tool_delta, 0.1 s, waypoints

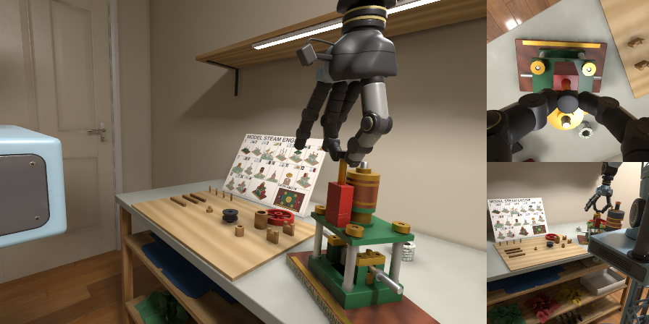R 169 30 391, -1 100 6, -24 -6 97, 18, tips 0 -22 175, 30 100 174, 0 19 177, -30 95 176. Camera 1096, 1 15 99, 100 -5 0

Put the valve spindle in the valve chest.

R500498527500501500486t500523490i500500500m500466483r500500500
